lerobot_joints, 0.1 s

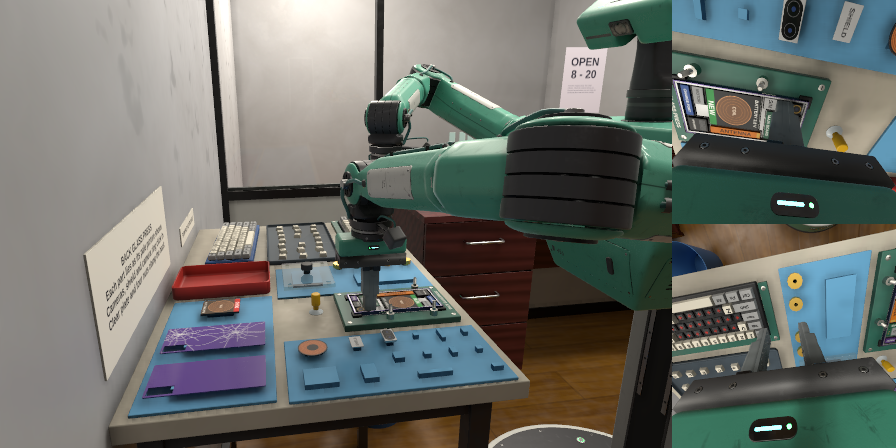R joints 132 51 -123 124 -68 78 -118, 458 -236 118, 0 0 -100, -2 100 0, 36. L joints 103 21 -103 101 100 -79 -11, 543 20 31, 0 0 -100, 100 2 0, 0. Torso joints 464. Base. Camera 692 735 377, -12 -95 -27, -99 13 -1
{"right_j1.pos": 132.3, "right_j2.pos": 51.2, "right_j3.pos": -122.6, "right_j4.pos": 123.9, "right_j5.pos": -67.7, "right_j6.pos": 78.3, "right_j7.pos": -118.2, "right_grip.pos": 33, "left_j1.pos": 102.8, "left_j2.pos": 20.8, "left_j3.pos": -103.1, "left_j4.pos": 100.8, "left_j5.pos": 100.1, "left_j6.pos": -79.3, "left_j7.pos": -11.1, "left_grip.pos": 0, "t1.pos": 464.5, "forward.pos": 0.0, "left.pos": 0.0, "turn_left.pos": 0.0}

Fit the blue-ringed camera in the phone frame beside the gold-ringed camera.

{"right_j1.pos": 132.1, "right_j2.pos": 51.1, "right_j3.pos": -122.6, "right_j4.pos": 123.6, "right_j5.pos": -67.7, "right_j6.pos": 78.3, "right_j7.pos": -118.4, "right_grip.pos": 33, "left_j1.pos": 101.9, "left_j2.pos": 20.6, "left_j3.pos": -103.6, "left_j4.pos": 100.6, "left_j5.pos": 99.2, "left_j6.pos": -78.7, "left_j7.pos": -11.1, "left_grip.pos": 0, "t1.pos": 464.1, "forward.pos": 0.1, "left.pos": 0.0, "turn_left.pos": 0.0}
